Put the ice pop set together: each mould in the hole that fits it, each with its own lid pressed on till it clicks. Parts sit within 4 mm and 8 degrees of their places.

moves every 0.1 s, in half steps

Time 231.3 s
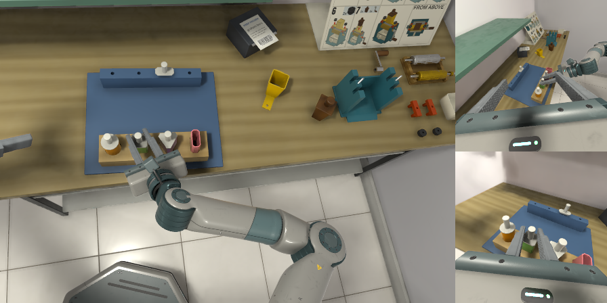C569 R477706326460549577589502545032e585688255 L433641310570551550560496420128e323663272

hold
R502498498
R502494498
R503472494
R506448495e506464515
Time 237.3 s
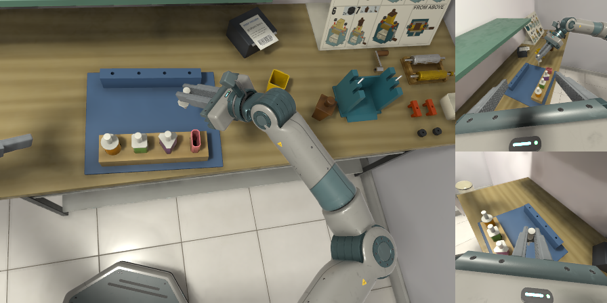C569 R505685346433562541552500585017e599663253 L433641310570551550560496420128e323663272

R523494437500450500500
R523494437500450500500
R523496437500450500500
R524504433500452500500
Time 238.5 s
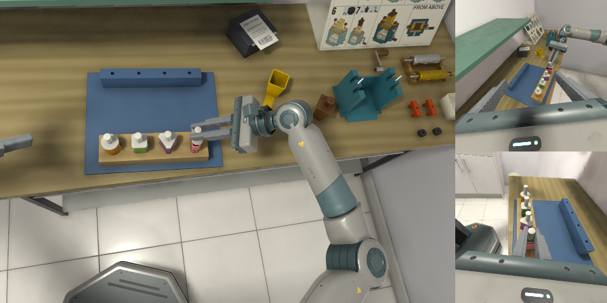C569 R512700328422562506508500600017e600674247 L433641310570551550560496420128e323663272

hold
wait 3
R500504496
R498512496
R498520496500498502500
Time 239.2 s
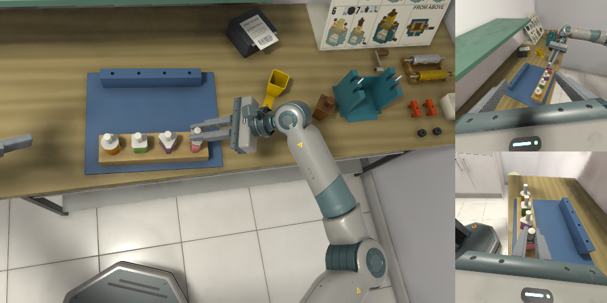C569 R512701328422562506508500600017e600674247 L433641310570551550560496420128e323663272

R500524496
R502532498
R502536498
R500536498
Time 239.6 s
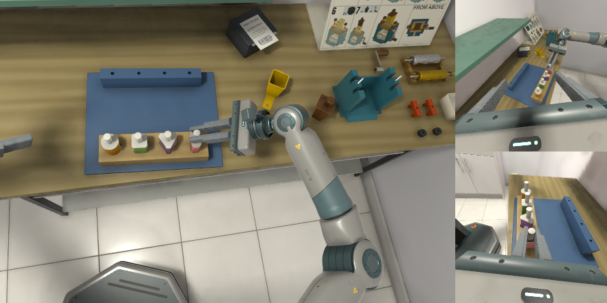C569 R512705327421561506507500600017e600677247 L433641310570551550560496420128e323663272

R502542498
R502542498
hold
hold
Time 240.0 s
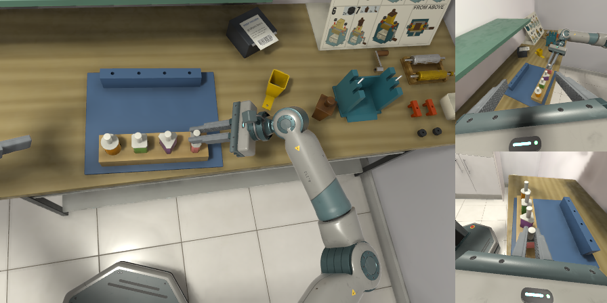C569 R512706328420559506507499600017e599678246 L433641309570551550560496420128e323663272

R502518498e500492504
R502502498497500494516
R502496496
R502494496
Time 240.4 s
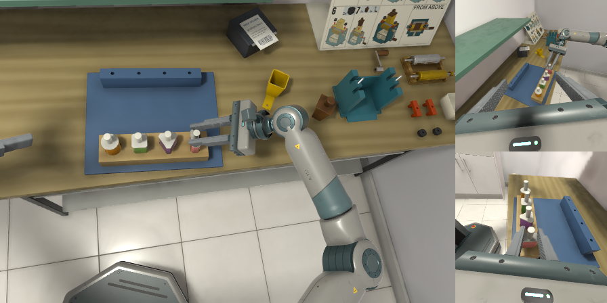C569 R512706328421560505507500600033e600677247 L433641310570551550560496420128e323663272

hold
hold
hold
R502496498
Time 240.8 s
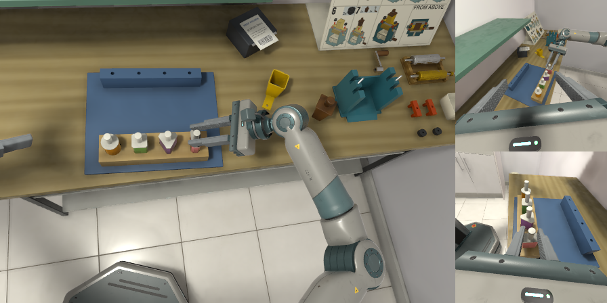C569 R512705327421561505507500600033e600676247 L433641310570551550560496420128e323663272

hold
hold
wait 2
R504472498
R507444495500500500517
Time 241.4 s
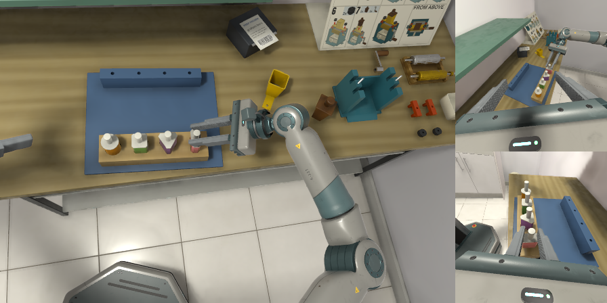C569 R512703327421561505507500600033e600676247 L433641310570551550560496420128e323663272

R518410484
R526396467500500500540
R534392446500500500540
R538402431500500500540
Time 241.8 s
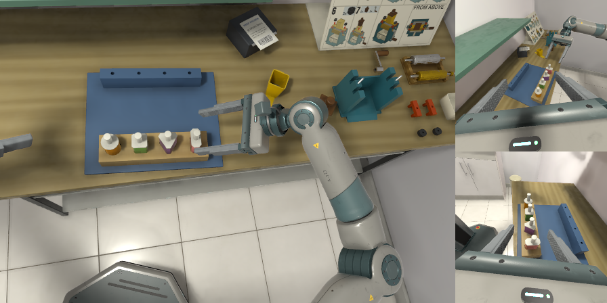C569 R516687322422562506507500600104e604668245 L433641310570551550560496420128e323663272

R534420432500500500538
R528442444
R516466464
hold
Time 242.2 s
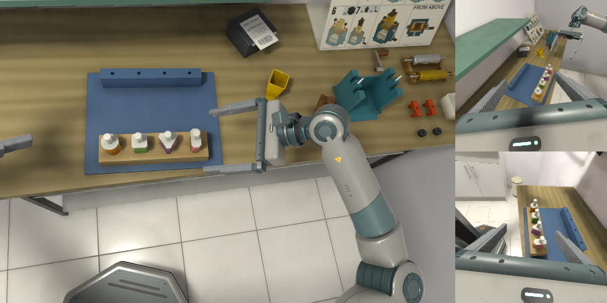C569 R521678314422562506508500600128e611663238 L433641310570551550560496420128e323663272

hold
hold
hold
hold
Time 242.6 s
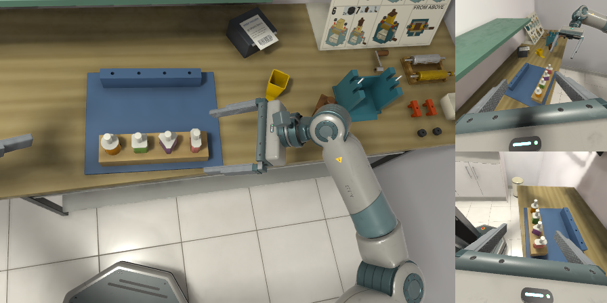C569 R521678313421562506507500600128e611663238 L433641310570551550560496420128e323663272

hold
hold
R500500498
hold
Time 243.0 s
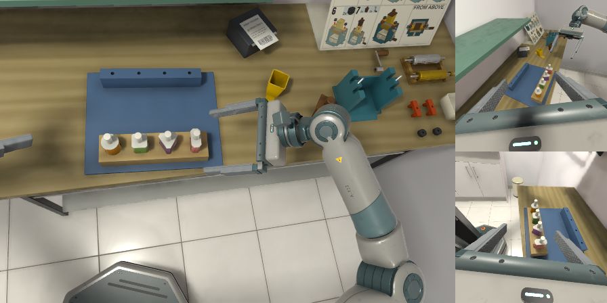C569 R521678313421562506507500600128e611663238 L433641310570551550560496420128e323663272

hold
hold
hold
hold
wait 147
done
